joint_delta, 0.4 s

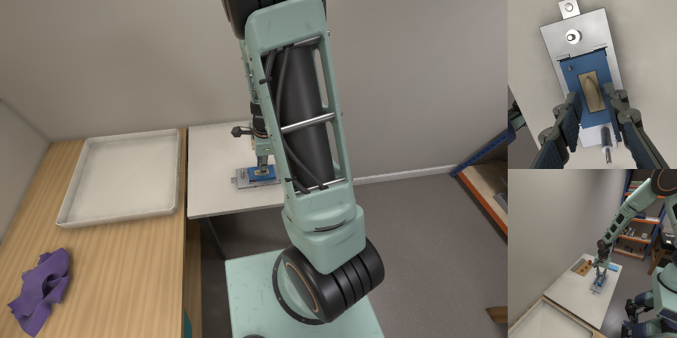R joints -19 33 -20 124 25 27 72, 423 11 70, 0 0 -100, 100 -4 0, 29. Torso joints 409. Base. Camera -10 122 713, 55 -10 -83, -19 -98 0

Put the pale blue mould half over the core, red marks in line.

R563375513594418441302552
